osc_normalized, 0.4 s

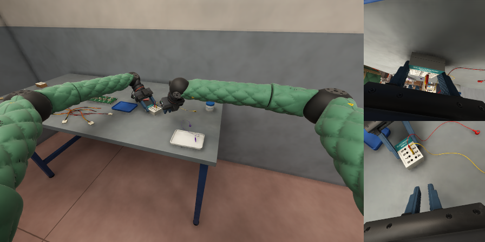R 807 183 63, 41 39 -83, 63 -77 -6, 18. L 896 304 22, -37 -60 -71, 85 -53 1, 60. Camera 151 15 478, 80 11 -58, 13 -99 0

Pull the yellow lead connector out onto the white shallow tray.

[0.330, 0.373, -0.071, 0.155, -0.290, 0.178, 0.68, 0.000, -0.001, 0.000, 0.000, 0.000, 0.000, 0.09]
